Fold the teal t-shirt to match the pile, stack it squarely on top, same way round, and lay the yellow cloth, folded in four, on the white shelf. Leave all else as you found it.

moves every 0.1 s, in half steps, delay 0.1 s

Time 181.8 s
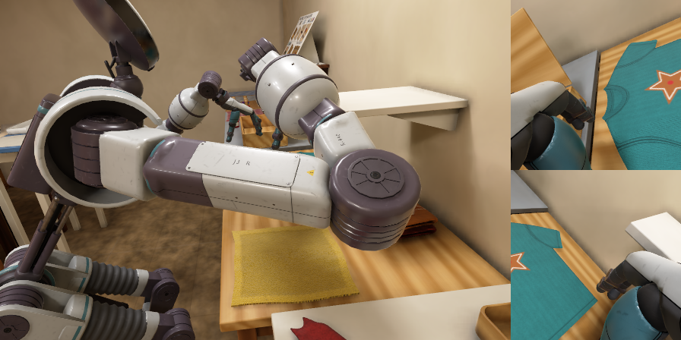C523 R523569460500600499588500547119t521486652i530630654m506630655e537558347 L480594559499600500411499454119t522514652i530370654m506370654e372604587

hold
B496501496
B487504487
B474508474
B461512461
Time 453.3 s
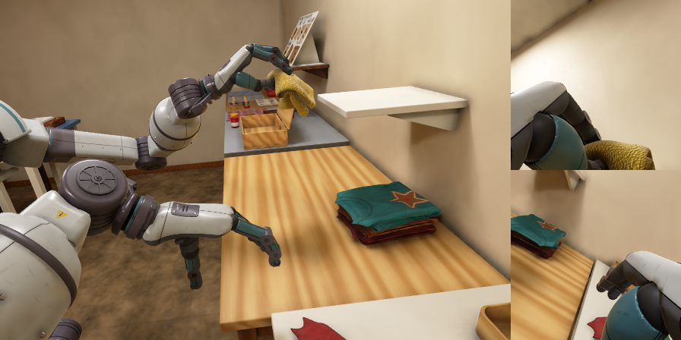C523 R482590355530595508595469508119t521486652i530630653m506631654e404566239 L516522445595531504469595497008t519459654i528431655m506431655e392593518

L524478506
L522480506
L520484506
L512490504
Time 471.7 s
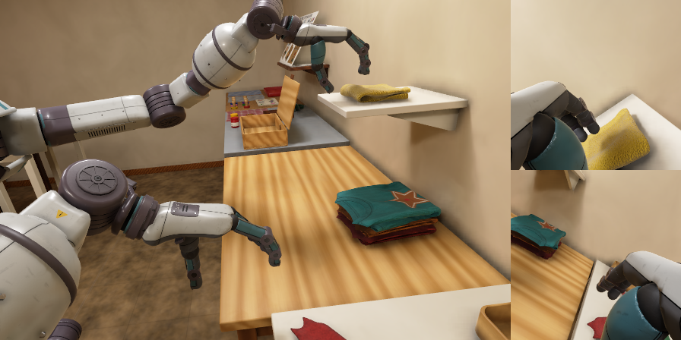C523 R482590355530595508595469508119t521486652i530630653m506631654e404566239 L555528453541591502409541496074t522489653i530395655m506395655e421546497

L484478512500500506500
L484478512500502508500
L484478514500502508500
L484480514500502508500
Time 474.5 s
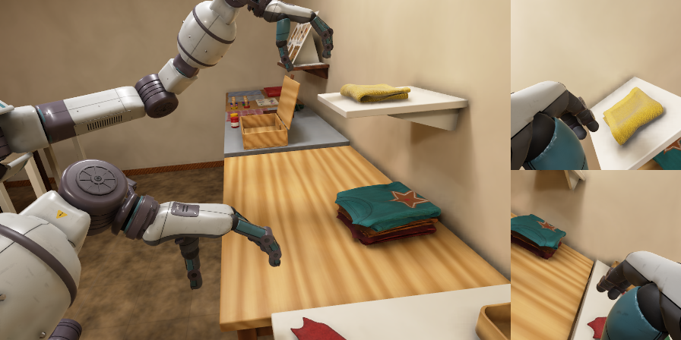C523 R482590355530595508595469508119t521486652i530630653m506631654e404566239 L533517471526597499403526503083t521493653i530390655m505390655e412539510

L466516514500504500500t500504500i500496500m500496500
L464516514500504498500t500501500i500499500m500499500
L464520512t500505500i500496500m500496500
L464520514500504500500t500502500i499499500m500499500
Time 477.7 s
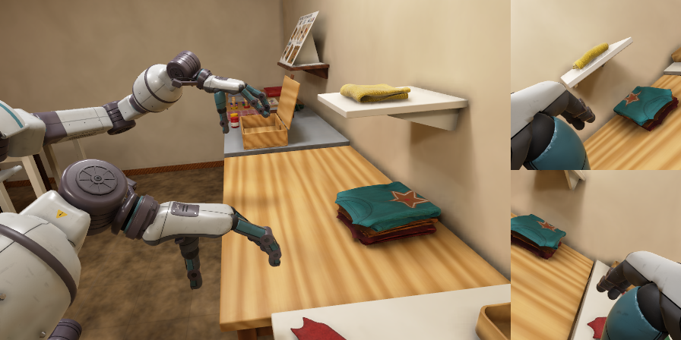C523 R482590355530595508595469508119t521486652i530630653m506631654e404566239 L486560484534594493408535518119t521514652i530371654m506370655e355563549

hold
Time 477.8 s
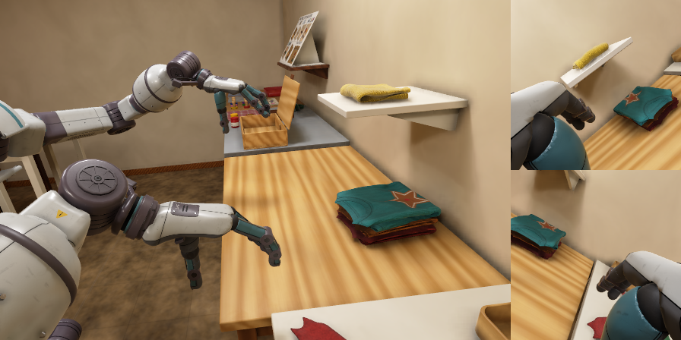C523 R482590355530595508595469508119t521486652i530630653m506631654e404566239 L486560484534594493408535518119t521514652i530371654m506370655e355563549

hold
hold
hold
hold
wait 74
done
